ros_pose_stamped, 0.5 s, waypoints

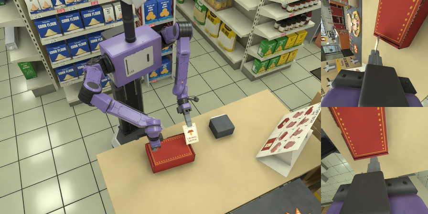R 572 -204 972, 0 0 -100, 95 -32 0, 0. L 558 51 972, 78 -25 -58, -55 18 -82, 0. Base. Camera 1180 -575 2181, -53 36 -77, 58 82 -1
right_pose: {position: {x: 0.5717, y: -0.2037, z: 0.9721}, orientation: {x: -0.813, y: -0.582, z: 0.000, w: 0.000}}
right_gripper: {position: 0.0000}
left_pose: {position: {x: 0.5576, y: 0.0511, z: 0.9718}, orientation: {x: -0.522, y: 0.718, z: -0.372, w: 0.270}}
left_gripper: {position: 0.0003}
base: {forward: 0.0000, left: 0.0000, turn_left: 0.000}

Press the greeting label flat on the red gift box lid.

right_pose: {position: {x: 0.5716, y: -0.2035, z: 0.9720}, orientation: {x: -0.813, y: -0.582, z: -0.001, w: 0.000}}
left_pose: {position: {x: 0.5506, y: -0.0952, z: 0.9715}, orientation: {x: -0.515, y: 0.722, z: -0.376, w: 0.268}}
left_gripper: {position: 0.0000}
base: {forward: -0.0001, left: 0.0000, turn_left: 0.000}
